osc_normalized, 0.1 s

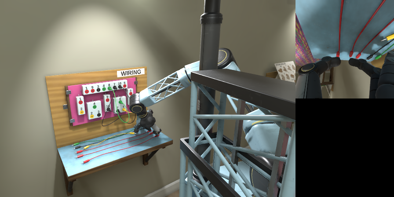R -57 779 779, 43 36 -83, -50 86 11, 21, tips 0 -23 158, 30 123 158, 0 21 160, -30 125 157. Base. Camera -418 -308 1342, 28 91 -29, 95 -30 -1

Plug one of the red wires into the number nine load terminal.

[-0.021, 0.044, -0.037, -0.010, -0.008, -0.028, 0.73, 0.000, 0.000, 0.000, 0.000, 0.000, 0.000, 0.000, 0.000, 0.000, 0.000, 0.000, 0.000, 0.000, 0.000, 0.000]
